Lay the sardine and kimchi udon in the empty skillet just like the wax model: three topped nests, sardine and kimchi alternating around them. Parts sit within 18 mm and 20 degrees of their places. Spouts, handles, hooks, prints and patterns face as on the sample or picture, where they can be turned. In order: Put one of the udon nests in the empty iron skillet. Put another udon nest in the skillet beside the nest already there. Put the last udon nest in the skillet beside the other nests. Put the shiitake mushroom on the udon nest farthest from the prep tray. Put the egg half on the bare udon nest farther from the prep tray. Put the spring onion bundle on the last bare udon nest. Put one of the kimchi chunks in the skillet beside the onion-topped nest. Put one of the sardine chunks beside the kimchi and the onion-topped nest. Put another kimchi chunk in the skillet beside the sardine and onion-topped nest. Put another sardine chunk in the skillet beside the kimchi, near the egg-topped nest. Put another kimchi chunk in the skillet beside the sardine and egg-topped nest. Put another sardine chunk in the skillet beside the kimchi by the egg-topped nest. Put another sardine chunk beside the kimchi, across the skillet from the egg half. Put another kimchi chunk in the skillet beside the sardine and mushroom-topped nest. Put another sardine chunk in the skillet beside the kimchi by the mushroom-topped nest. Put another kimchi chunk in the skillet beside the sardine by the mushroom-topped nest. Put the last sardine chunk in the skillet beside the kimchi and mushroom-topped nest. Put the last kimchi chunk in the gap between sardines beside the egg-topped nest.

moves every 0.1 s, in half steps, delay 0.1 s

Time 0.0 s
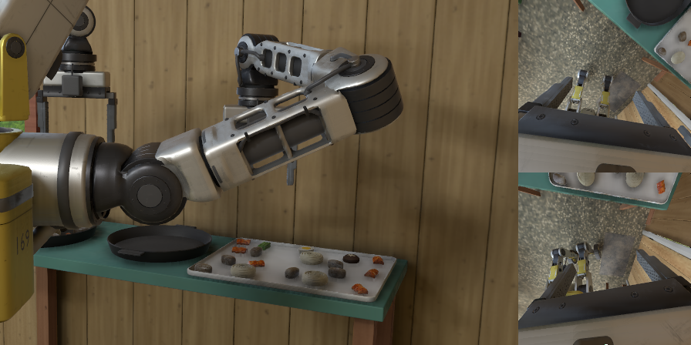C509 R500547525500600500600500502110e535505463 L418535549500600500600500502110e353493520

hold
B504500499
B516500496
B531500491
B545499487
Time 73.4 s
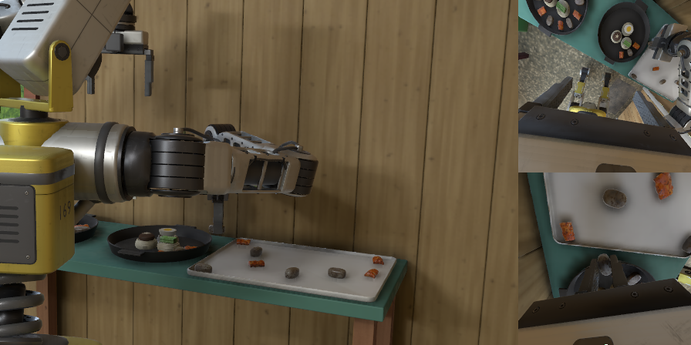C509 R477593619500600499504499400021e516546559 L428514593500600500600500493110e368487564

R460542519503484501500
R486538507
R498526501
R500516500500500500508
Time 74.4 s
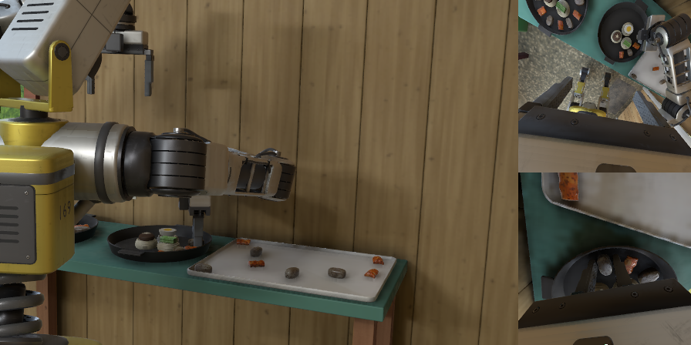C509 R467603624500600500517500401029e508550564 L428514593500600500600500493110e368487564

R503474497
R514458486500498500500
R530452470500496500507
R550462450500494500500
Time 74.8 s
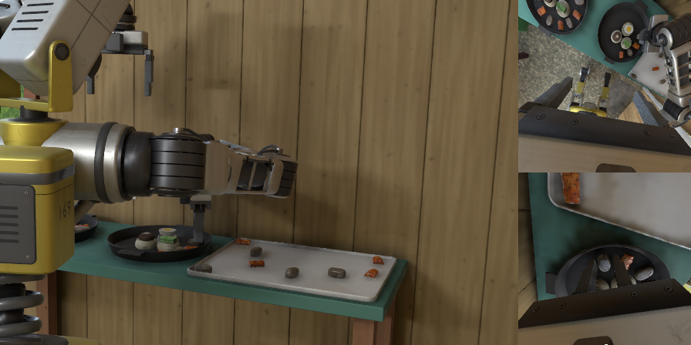C509 R469598622500600500517500402029e510548563 L428514593500600500600500493110e368487564

R567480433500494500500
R575494424498494501500
R574498422498492501500
R575500424498492501500
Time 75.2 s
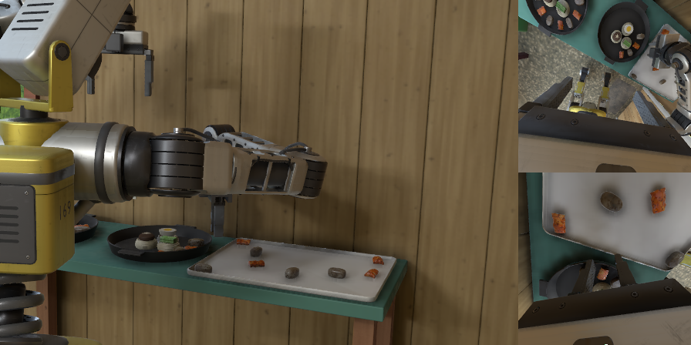C509 R482592610500600500522500402036e524546552 L428514593500600500600500493110e368487564

R575500424500492500500
R570500430500492500500
R559502438497494499500
R537510461
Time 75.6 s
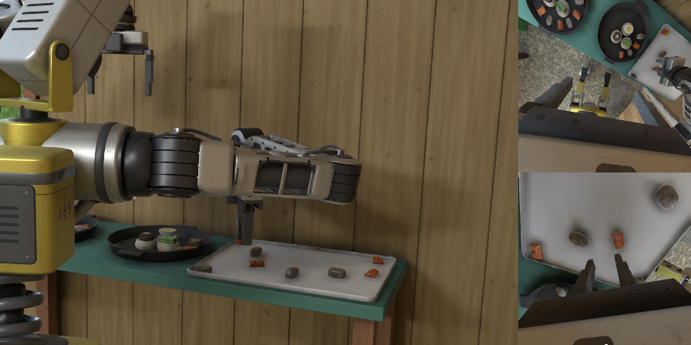C509 R497592594499600501528501404036e537545533 L428514593500600500600500493110e368487564

R517516483
R505518496
R502514499500500500500
hold
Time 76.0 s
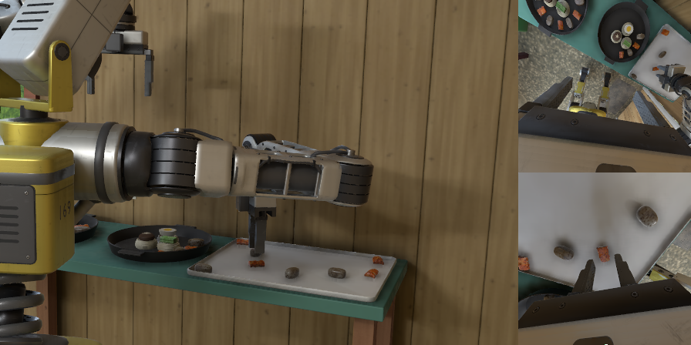C509 R502595588500600499529500404036e540544527 L428514593500600500600500493110e368487564

R500502500
hold
hold
R502512499500498500500
R503522501500498500497
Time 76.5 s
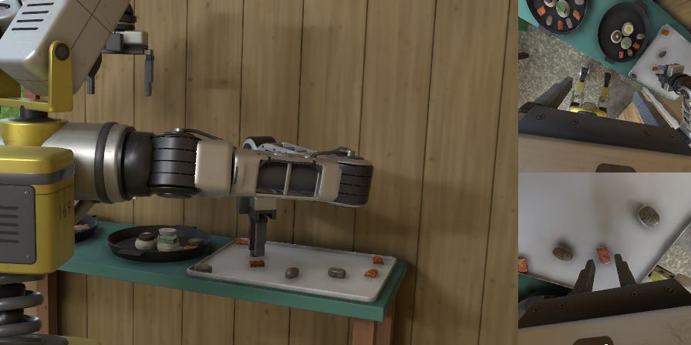C509 R502596588500600500529500404036e540544527 L428514593500600500600500493110e368487564

R503528501500498500500
R500526500500498500497
R500520500
R498514501500500500497
